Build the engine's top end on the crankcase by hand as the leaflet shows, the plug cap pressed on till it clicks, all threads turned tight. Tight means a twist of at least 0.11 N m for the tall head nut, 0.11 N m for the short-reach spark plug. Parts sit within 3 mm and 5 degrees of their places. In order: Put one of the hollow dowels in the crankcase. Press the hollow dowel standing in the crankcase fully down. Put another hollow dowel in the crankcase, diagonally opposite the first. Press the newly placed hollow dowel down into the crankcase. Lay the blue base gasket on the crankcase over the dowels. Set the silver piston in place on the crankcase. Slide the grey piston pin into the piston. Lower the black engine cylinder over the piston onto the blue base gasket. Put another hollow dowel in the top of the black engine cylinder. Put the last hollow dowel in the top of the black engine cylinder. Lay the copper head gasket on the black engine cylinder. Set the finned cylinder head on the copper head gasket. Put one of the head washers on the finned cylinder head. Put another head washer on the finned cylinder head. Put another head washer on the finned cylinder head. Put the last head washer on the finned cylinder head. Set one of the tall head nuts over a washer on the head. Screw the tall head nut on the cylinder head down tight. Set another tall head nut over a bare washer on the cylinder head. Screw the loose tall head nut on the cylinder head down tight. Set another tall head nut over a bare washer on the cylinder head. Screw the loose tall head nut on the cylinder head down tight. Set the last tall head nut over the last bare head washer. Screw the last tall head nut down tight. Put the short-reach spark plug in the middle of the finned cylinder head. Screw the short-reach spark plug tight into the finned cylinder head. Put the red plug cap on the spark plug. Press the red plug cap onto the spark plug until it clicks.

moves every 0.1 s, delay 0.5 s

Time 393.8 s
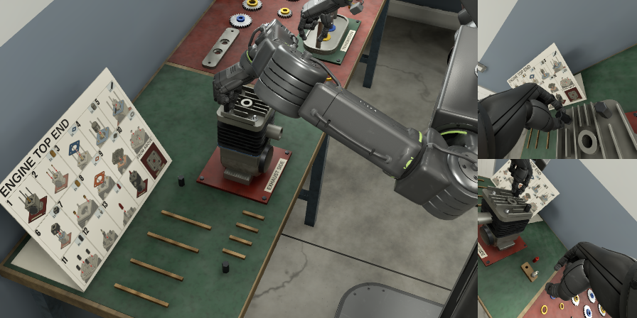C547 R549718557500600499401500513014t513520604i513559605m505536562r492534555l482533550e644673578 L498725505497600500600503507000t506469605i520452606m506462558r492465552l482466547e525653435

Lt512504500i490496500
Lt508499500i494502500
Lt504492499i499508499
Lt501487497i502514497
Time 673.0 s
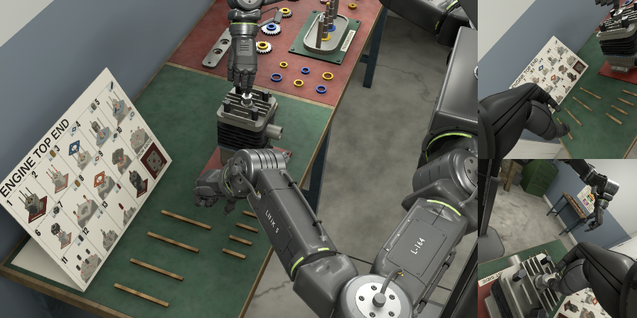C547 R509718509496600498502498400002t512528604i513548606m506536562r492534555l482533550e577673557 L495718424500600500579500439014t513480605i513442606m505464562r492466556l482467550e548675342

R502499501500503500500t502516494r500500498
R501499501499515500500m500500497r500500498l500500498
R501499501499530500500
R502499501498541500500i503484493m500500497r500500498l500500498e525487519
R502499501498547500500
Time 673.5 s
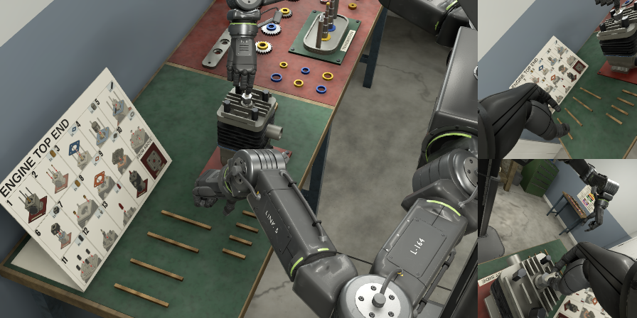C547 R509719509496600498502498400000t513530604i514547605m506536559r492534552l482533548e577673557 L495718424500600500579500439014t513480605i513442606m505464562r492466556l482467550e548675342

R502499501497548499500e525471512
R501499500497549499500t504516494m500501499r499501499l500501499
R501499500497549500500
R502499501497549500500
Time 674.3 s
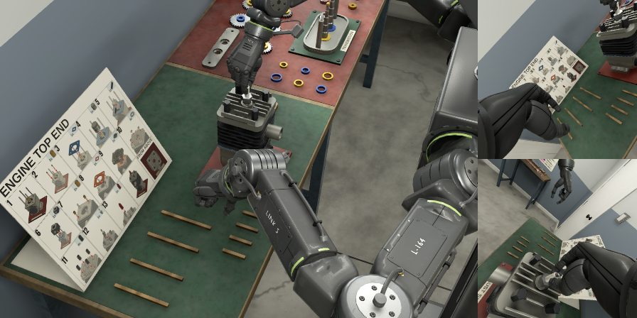C547 R509719509497600499439497421000t510530604i515547605m506537554r492534549l482533544e587664564 L495718424500600500579500439014t513480605i513442606m505464562r492466556l482467550e548675342

R501498501498550501500
R501498500498550501500e479490476
R502499500498550500500
R502499500499550499500t508515494r500501499e474489467
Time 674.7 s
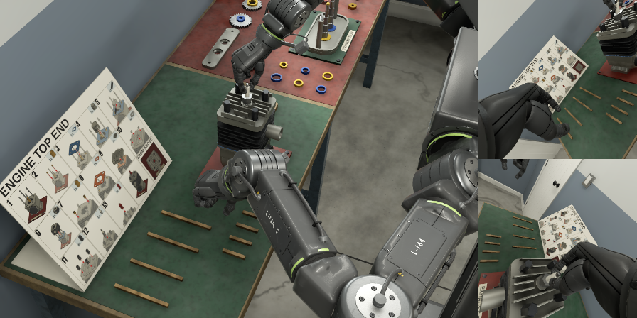C547 R509719509497600498407497464000t510530603i515547605m506537553r491534548l482534544e590651560 L495718424500600500579500439014t513480605i513442606m505464562r492466556l482467550e548675342

R502499500499550499500e474489462
R502499500499549499500e475486456
R502499499499549499500e476487454
R502499499499547499500e479489455
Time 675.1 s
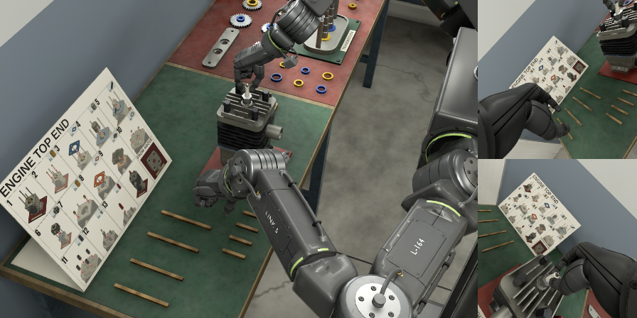C547 R509719510497600498402497518000t510530604i515547605m506537553r492535547l482535543e585647555 L495718424500600500579500439014t513480605i513442606m505464562r492466556l482467550e548675342

R502499499499535499500
hold
hold
hold
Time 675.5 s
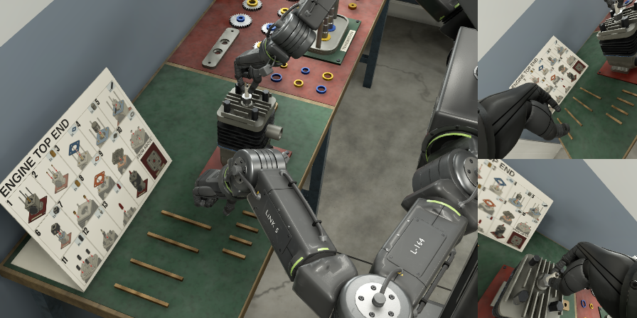C547 R509719510496600498422499562000t511530604i515547605m506537553r492536547l482535543e578643543 L495718424500600500579500439014t513480605i513442606m505464562r492466556l482467550e548675342

Rt507513495i501486494
Rt506508498i500491497m500501499
Rt503504499i501495498
Rt498500500i501499500m500499500
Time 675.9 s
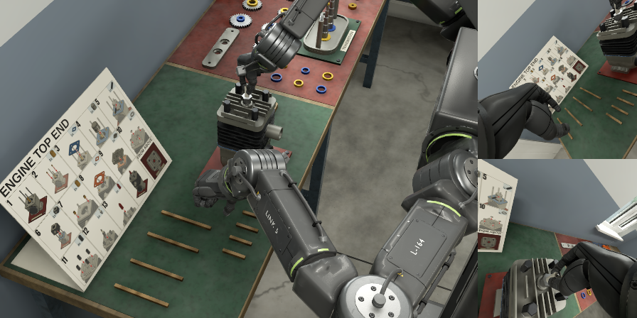C547 R509719510496600498458500591000t512530604i515547605m506537553r492536547l482535543e573640532 L495718424500600500579500439014t513480605i513442606m505464562r492466556l482467550e548675342

Rt496499500i501500500m500499501
Rt497498500i501500500
Rt498497499i500501499
Rt499497500i500501499
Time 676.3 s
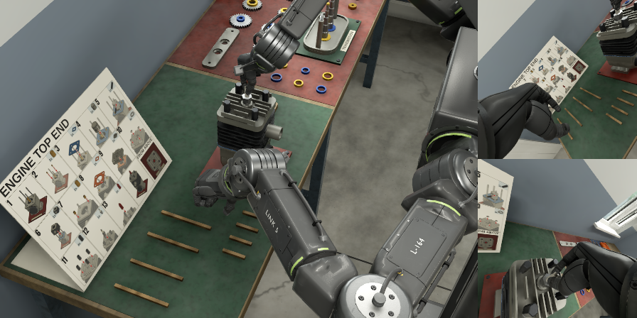C547 R509719510496600498462500592000t514530604i513547605m506538553r492536547l482535543e572640532 L495718424500600500579500439014t513480605i513442606m505464562r492466556l482467550e548675342

Rt500498500i500502499
hold
R502499501500490500500i500501500
R501499501501471500500t500499500i499502500m500499504r500498502l500500502e512495516
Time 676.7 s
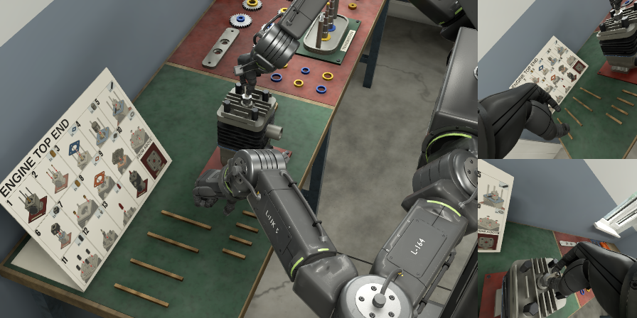C547 R509719509496600498462500592002t513529604i514550606m506537553r492536547l482535543e572640532 L495718424500600500579500439014t513480605i513442606m505464562r492466556l482467550e548675342

R502499501502453501500m500499506r500498505l500499503
R502499501502443501500m500499506r500499504l501498505e525507544
R503499501502439501500t500499501m500500503r500500503l500499503
R502499501502438501500m500500502r500501503l500500502
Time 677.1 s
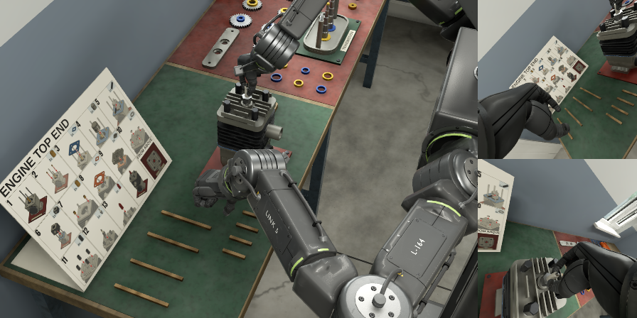C547 R509719509497600498461500592006t512526604i515552605m506537553r492536547l482535543e572640532 L495718424500600500579500439014t513480605i513442606m505464562r492466556l482467550e548675342

R502500500502437502500i499500500m500500502r500500503l500500501e528526548
R502499500502437502500t501500500l500500501
R502499501502438502500r500500502l500500501
R500498501502439503500m499501501e514536530
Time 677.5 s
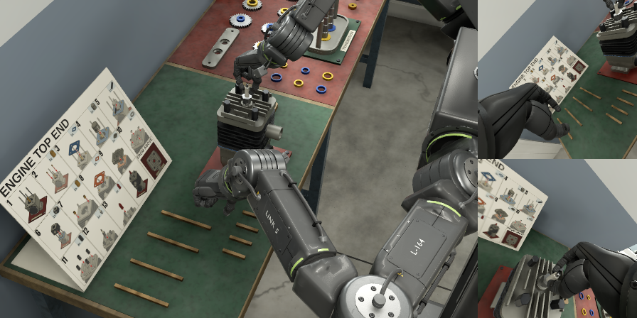C547 R509719509497600498422499562007t512525604i514554605m506536559r492534551l482533547e577639540 L495718424500600500579500439014t513480605i513442606m505464562r492466556l482467550e548675342

R500498501501440503500r500500501
R499499502501439503500l501499501
R500499502501438502500
R501499501500437501500
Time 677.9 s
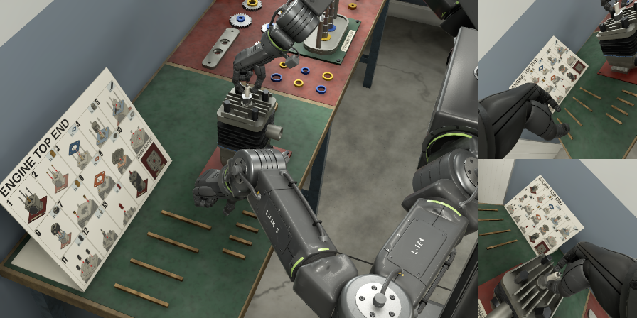C547 R509719509499600499400499497007t512525604i513554605m506536561r492534554l482533548e586646555 L495718424500600500579500439014t513480605i513442606m505464562r492466556l482467550e548675342

R502499500500437501500e472537487
R502499499500437501500e465523476
R502499498500445502500
R502500498500464501500
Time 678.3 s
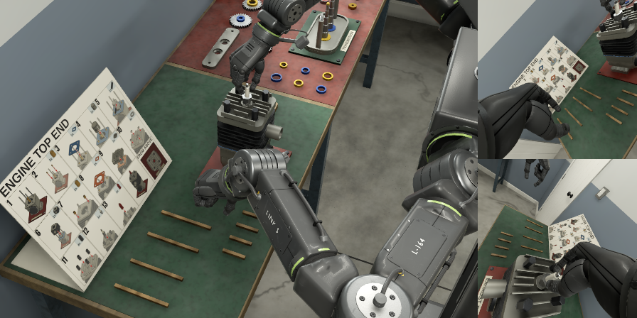C547 R509719510497600501425499434008t513525604i513554605m505536562r492534555l482533550e589659564 L495718424500600500579500439014t513480605i513442606m505464562r492466556l482467550e548675342

R502500498500482501500
hold
hold
R502500501
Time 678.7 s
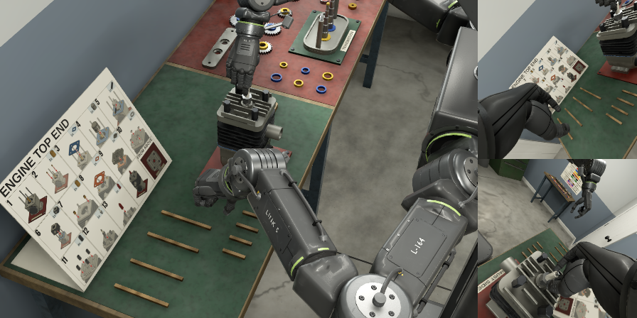C547 R509719510497600500485499401008t513525604i513554605m505537562r492534555l482533550e582672561 L495718424500600500579500439014t513480605i513442606m505464562r492466556l482467550e548675342

hold
hold
hold
hold
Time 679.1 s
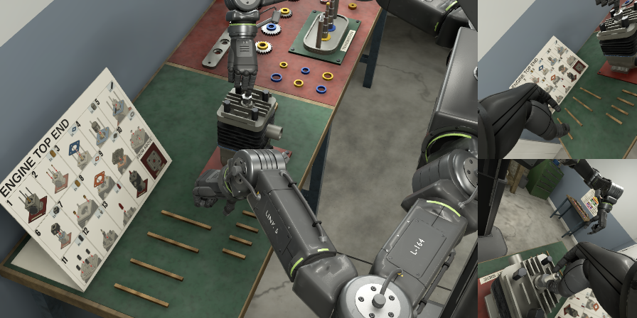C547 R509719509496600498508499400008t513525604i513554605m505537562r492534555l482533550e576674557 L495718424500600500579500439014t513480605i513442606m505464562r492466556l482467550e548675342

R502499501
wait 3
R501500501t500505500i500496500
R501500502
hold
R502499501500502500500t500501500i501496500
R502499500499514500500t500499500i501496500
R502499500499528500500t500501500i500499500e517493515
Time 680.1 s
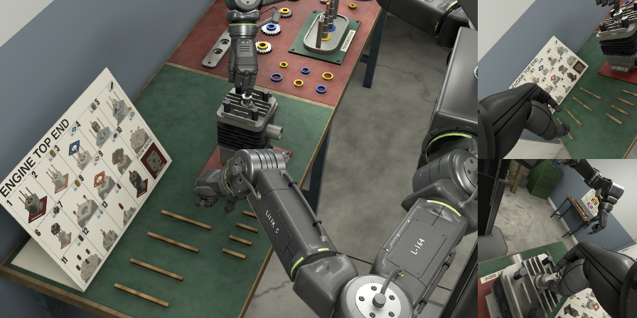C547 R509719509496600499508499400008t513525604i513554605m505537562r492534555l482533550e576674557 L495718424500600500579500439014t513480605i513442606m505464562r492466556l482467550e548675342

R501499501498538500500t501509498i501495498m500500499r500500499
R502499501498543500500t501515495i501488495m500500497r500500497l500500498
R502499501497544500500t502518493i503484493e524480515
R502499500497545500500t503516494m500500497l501500498
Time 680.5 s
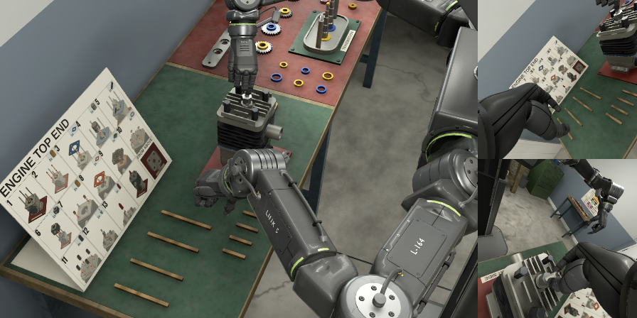C547 R509719510496600499507499400002t513529605i513550605m505537562r492534555l482533550e576674557 L495718424500600500579500439014t513480605i513442606m505464562r492466556l482467550e548675342

R501499500497545500500t503516494i502483493m500500497r500500498l501501498
R502498500497545500500t504516494r500500498e512460496
R502498500497545500500m501500497r500500498l500500498
R502499500497545500500e503462486
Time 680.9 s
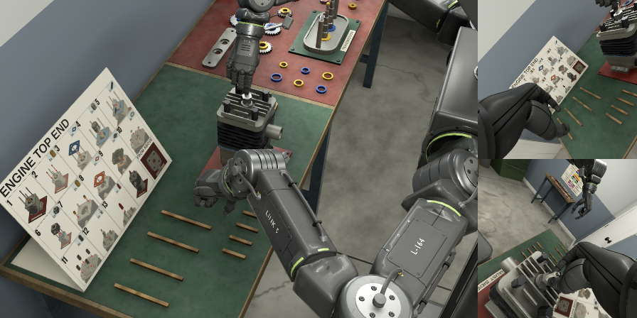C547 R509719510496600500472499404000t512530604i513549605m505537561r492534554l482533549e583671562 L495718424500600500579500439014t513480605i513442606m505464562r492466556l482467550e548675342

R502499500497545500500m500500498r500500498l500500498
R501499500498545500500t505516494m500500498r500500498
R501498501498546500500
R501498501498546501500
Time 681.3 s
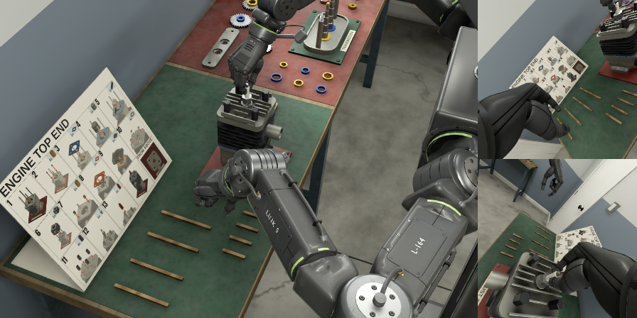C547 R509719510496600500433497426000t511531604i513548605m505537558r492534552l483533547e589661564 L495718424500600500579500439014t513480605i513442606m505464562r492466556l482467550e548675342

R501498500498546501500i503484493m500501499r500501499l500501499
R501498500498546501500
R501499500498546500500e477492473
R501499500498546500500e476488467
